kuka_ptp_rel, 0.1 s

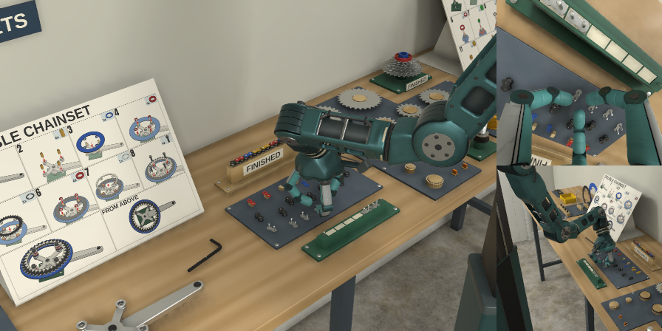R joints -72 19 71 -38 -106 -70, 259 337 15, 0 0 -100, -73 68 -1, 23, tips 0 -20 136, 17 10 136, -17 10 136. Torso joints 823. Base. Camera -808 364 843, 82 9 -56, 9 -100 -3

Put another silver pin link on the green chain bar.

PTP_REL {A1 -0.01, A2 0.07, A3 -0.76, A4 0.11, A5 0.55, A6 0.44}
GRIP(23.2)
